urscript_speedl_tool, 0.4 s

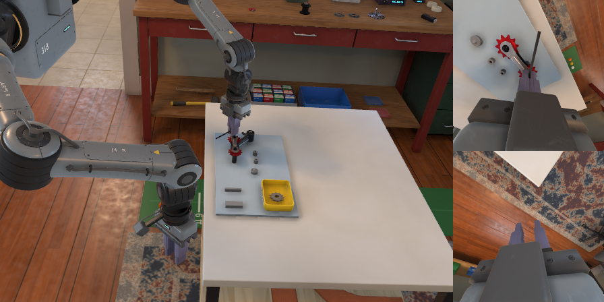R -62 874 770, 0 100 0, 72 0 -69, 25. L 85 889 1341, 0 100 0, -72 0 69, 3. Base. Camera 984, 4 59 81, 100 -7 0

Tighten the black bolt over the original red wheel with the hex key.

speedl(in_tool([0.000, 0.000, 0.000, 0.00, 0.00, 0.00]), a=5) # right
rq_move(187) # right
speedl(in_tool([-0.010, 0.019, 0.000, 0.00, 0.01, 2.21]), a=5) # left
rq_move(255) # left
set_base([0.000, 0.000, 0.000])
